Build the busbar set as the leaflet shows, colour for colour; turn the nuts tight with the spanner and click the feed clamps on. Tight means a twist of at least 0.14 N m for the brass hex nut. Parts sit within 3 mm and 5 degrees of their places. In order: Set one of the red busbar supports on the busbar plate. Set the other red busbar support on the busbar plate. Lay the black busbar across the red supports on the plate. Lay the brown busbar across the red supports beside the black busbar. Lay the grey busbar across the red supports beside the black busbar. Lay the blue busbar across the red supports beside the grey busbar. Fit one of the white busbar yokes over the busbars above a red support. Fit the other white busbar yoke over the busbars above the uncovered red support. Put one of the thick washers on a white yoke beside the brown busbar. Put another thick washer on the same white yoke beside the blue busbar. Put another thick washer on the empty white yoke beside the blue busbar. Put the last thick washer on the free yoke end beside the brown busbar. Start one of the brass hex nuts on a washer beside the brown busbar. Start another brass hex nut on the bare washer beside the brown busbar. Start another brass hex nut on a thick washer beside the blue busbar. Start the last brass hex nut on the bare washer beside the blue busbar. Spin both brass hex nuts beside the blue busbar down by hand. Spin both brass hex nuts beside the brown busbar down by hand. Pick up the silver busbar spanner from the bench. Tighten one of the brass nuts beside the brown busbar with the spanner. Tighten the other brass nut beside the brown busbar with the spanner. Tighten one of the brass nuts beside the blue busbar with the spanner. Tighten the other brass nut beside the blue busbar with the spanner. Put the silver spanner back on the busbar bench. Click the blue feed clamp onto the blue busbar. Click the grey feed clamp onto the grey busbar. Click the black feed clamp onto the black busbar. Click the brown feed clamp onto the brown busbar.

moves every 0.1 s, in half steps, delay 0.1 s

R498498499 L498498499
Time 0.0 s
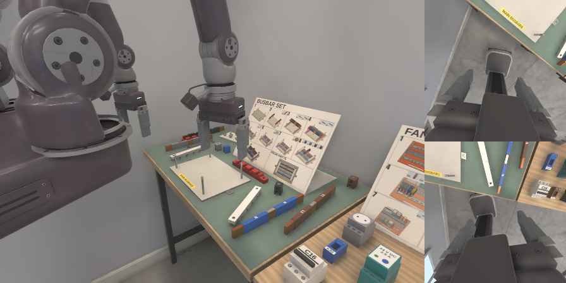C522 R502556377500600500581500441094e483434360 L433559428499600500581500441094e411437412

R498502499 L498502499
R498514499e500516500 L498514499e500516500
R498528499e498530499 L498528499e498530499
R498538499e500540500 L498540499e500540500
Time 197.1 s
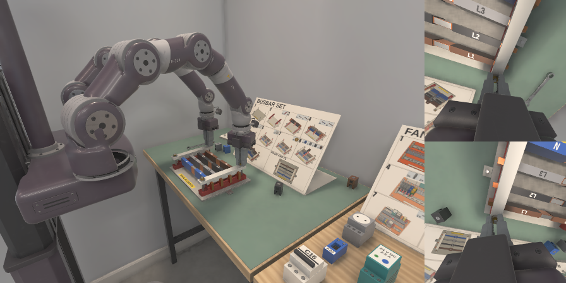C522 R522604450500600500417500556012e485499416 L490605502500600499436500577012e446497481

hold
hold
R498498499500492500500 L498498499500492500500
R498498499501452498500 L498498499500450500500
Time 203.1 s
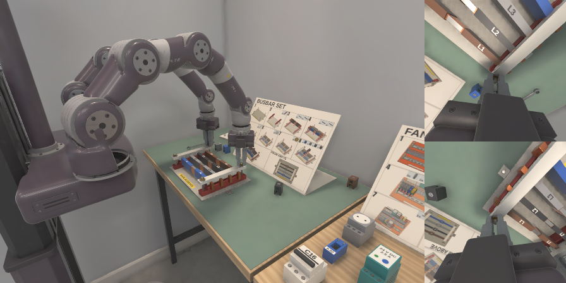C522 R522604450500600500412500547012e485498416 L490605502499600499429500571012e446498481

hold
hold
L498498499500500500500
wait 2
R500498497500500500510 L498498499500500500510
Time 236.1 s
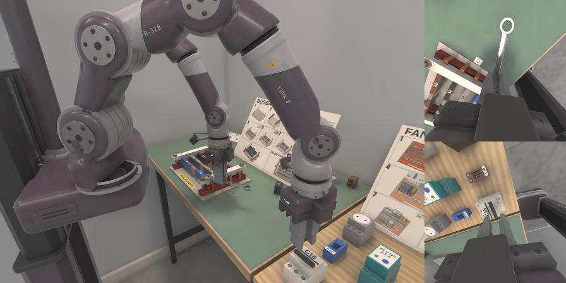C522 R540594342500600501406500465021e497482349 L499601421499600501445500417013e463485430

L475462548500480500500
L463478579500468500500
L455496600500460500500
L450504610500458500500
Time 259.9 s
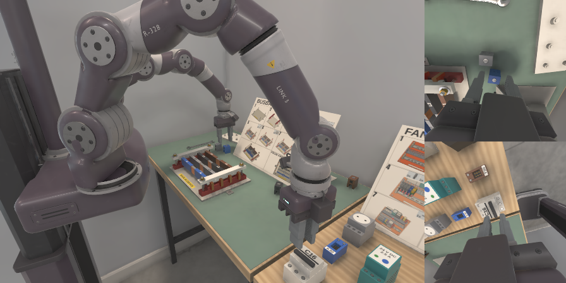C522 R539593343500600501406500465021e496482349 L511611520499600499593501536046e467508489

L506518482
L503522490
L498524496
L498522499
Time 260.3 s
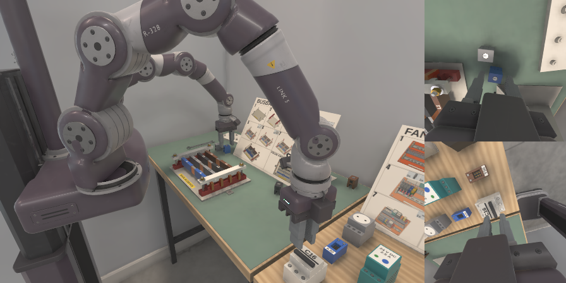C522 R540593343500600501406500465021e496482349 L512616517500600500593500537046e469511488

L498518499
L497510500
L497502500500500500460
L498498499500500500460
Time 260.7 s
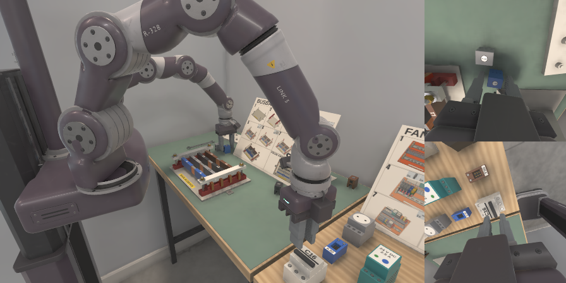C522 R540593343500600501406500465021e496482349 L512619517500600500593500537034e469513489

L498498499500500500466
hold
L497496500
L497490500
L497478498500502500500
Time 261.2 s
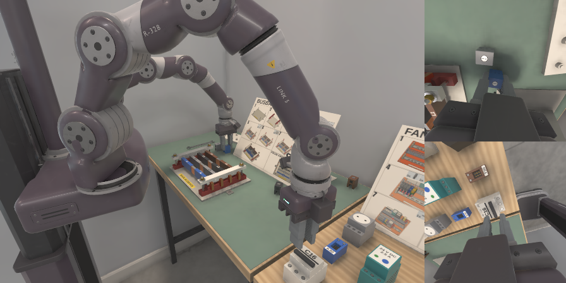C522 R540593343500600501406500465021e496482349 L512618517500600500593500537028e469513489

L488450482500512500500
L477422464500524500500
L463414441500538500500
L452418426499550502500
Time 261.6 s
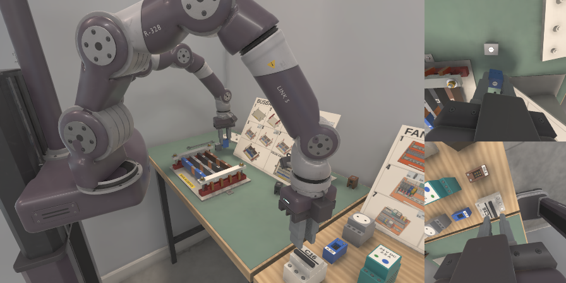C522 R540593343500600501406500465021e496482349 L508604510501600501598499520028e465496483

L448434415499556502500
L444452410499562502500
L439478404498566503500
L437498400498568503500
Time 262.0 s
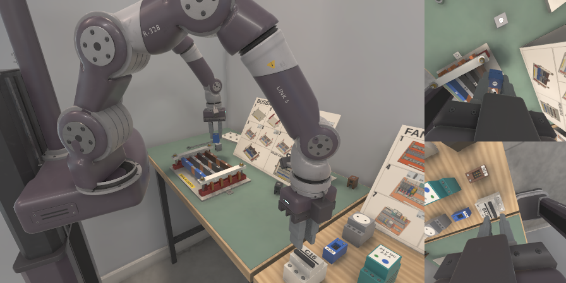C522 R539593343500600501406500465021e497482349 L496593490500600500597500474028e457480471

L439506399499568502500
L438508398499568502500
L437508403499566502500
L443510412497562500500
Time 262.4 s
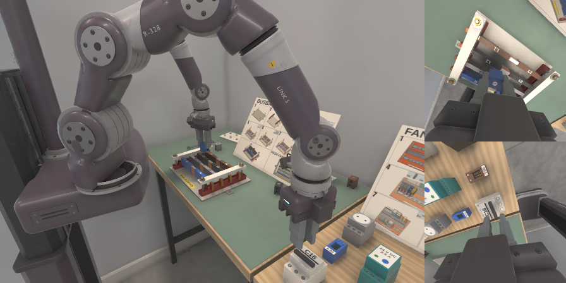C522 R540594343500600501406500465021e497482349 L483595469500600501571501430028e452475460

L456516434497546500500
L472522457499530502500
L485516479500516500500
hold
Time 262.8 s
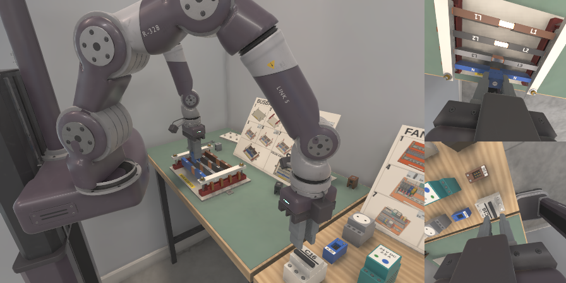C522 R540594343500600501406500465021e497482349 L476599458500600500551500414028e453475454

hold
hold
hold
hold
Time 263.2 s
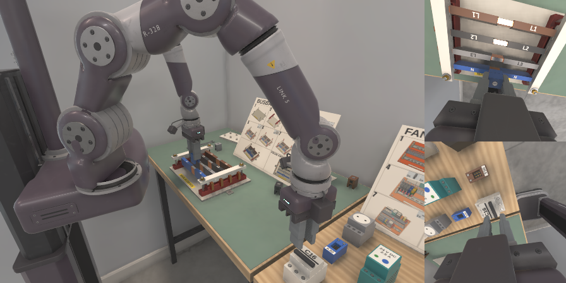C522 R540594343500600501406500465021e497482349 L476599458500600500552500414028e453475454

hold
L498498503
hold
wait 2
L489514495
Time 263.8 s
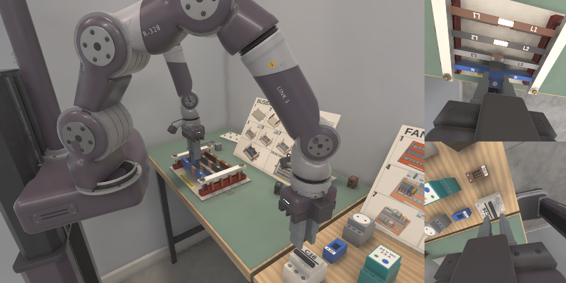C522 R540594343500600501406500465021e497482349 L476599459500600500552500414028e452475454

L483526490499500502500
L487518493
L496508499
L497510500
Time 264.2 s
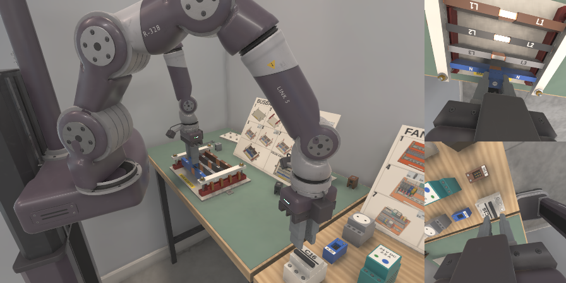C522 R540594343500600501406500465021e497482349 L474603457499600500551500414028e455478454

L497514500
L497516500
L497518500
L497518500
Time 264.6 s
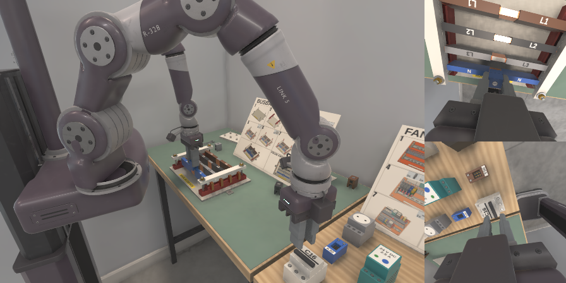C522 R540594343500600501406500465021e497482349 L474607457499600500552500414028e457481455

L497518500
L497518500
L497526500
hold
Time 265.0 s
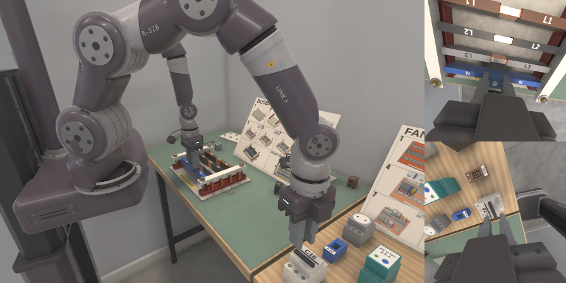C522 R539593342500600501406500465021e497482349 L474608457499600500552500414028e458482455

hold
L497518500
L497510500
L497500500
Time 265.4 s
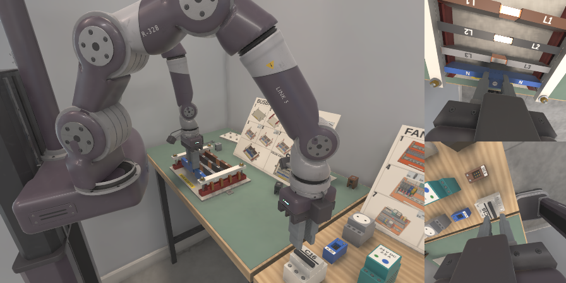C522 R539594343500600501406500465021e497482349 L474608457499600500552500414028e458482455

L497494500
L497492500
hold
hold
hold
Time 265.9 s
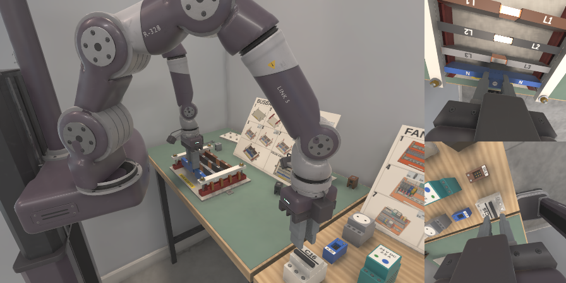C522 R540593343500600501406500465021e496482349 L474608457499600500552500414028e458482455

R498500520500474500525 L497496500
R501502543500446500500 L497498500
R504504562498424499500
R506506574498408499500 L497498500500500500514
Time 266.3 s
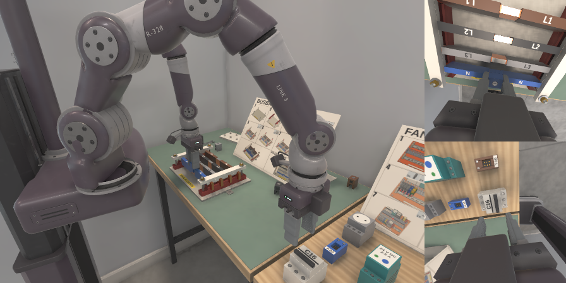C522 R541594353500600500432500427046e497482354 L474608457499600500552500414031e458482455

R505506578500400500500
R505506578501400498500
R507506579501400498500
R506508581500400500500 L497496500
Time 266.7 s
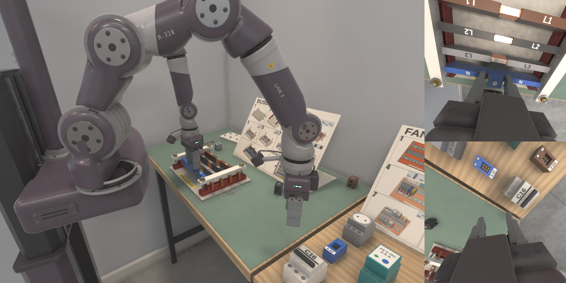C522 R542596370500600500502500400046e499484364 L474608457499600500551500414042e458482455

R506508581500400500500 L497478500
R505510578502400501500 L499460504500504500503
R505510578503400500500 L506452522500518500500
R505510578501402498500 L519456546500534500500
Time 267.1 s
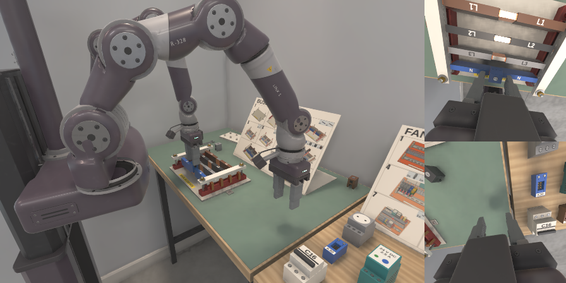C522 R544599388500600500571500430046e501488374 L476599461500600500543500410045e453476455

R505510578501400498500 L532476572500554500500
R505510578501400498500 L542494595500570500500
R509510580501400498500 L547500606500576500500
R507510579500400500500 L545502604500578500500
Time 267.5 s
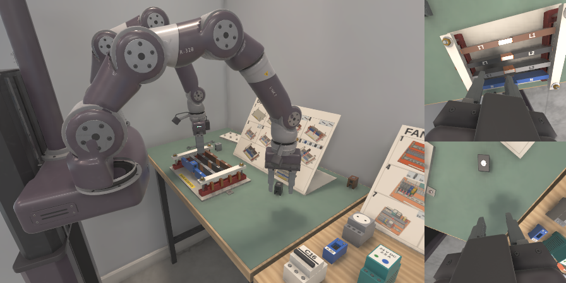C522 R546602405500600500600500500046e501493384 L485598481499600498492498400045e454478466

R505510578500400500500 L545502604503578500500
R505510575501402498500 L545502604504578498500
R504510572503404500500 L544502603503578500500
R505512568503410500500 L544508603501576498500
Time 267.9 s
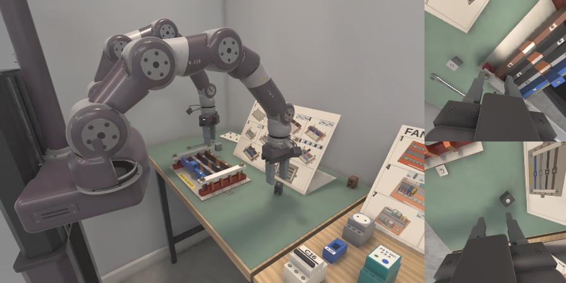C522 R547604422499600500573501568046e502501394 L496599504499600498437498423045e458486479

R505518551501434498500 L542526595501570498500
R502524531501458498500 L538544584504562498500
R499516514502478501500 L527548559504546498500
L514542532503528500500
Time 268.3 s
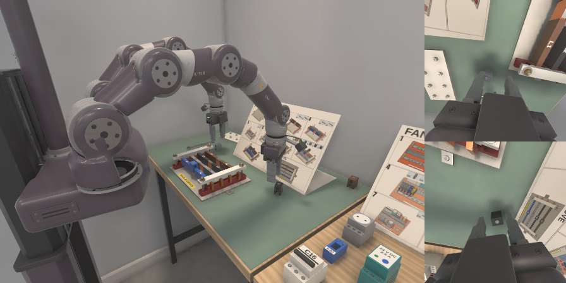C522 R548608429499600499551501586046e503508399 L503607519499600498412498452045e463500489

R498498496501500498500 L506524512
L500508500502502497500
L500500497
hold
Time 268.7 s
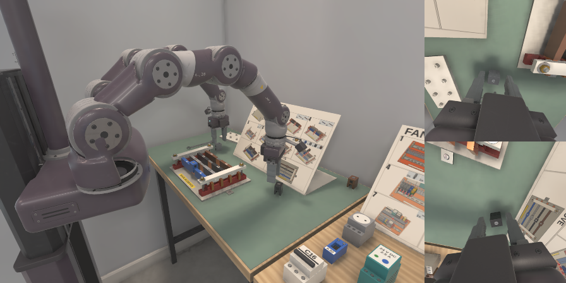C522 R548608429500600500551500586046e502507399 L503610521500600499410499457045e463504491

hold
hold
R500498497 L501498496
hold
